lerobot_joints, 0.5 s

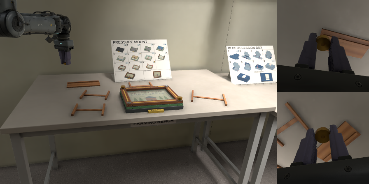R joints -11 9 -41 106 1 -92 11, 273 -41 190, 0 0 -100, -50 87 0, 26. L joints -16 0 -5 107 -26 -92 -75, 328 183 190, 0 0 -100, 96 -26 0, 24. Torso joints 731. Base. Camera -87 -1226 485, 55 75 -37, 81 -58 3
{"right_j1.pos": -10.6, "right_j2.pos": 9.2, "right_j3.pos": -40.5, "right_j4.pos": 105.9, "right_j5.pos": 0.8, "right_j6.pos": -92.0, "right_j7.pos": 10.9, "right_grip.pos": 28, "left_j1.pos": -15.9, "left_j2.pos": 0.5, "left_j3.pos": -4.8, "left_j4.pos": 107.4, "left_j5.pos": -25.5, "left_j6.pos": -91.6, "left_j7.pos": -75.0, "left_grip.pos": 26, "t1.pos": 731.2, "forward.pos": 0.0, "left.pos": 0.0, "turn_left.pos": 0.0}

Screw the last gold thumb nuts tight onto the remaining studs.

{"right_j1.pos": -10.6, "right_j2.pos": 9.2, "right_j3.pos": -40.4, "right_j4.pos": 105.9, "right_j5.pos": 0.8, "right_j6.pos": -92.0, "right_j7.pos": 10.8, "right_grip.pos": 0, "left_j1.pos": -15.8, "left_j2.pos": 0.4, "left_j3.pos": -4.9, "left_j4.pos": 107.4, "left_j5.pos": -25.5, "left_j6.pos": -91.7, "left_j7.pos": -74.9, "left_grip.pos": 0, "t1.pos": 731.2, "forward.pos": 111.1, "left.pos": -72.4, "turn_left.pos": -15.5}
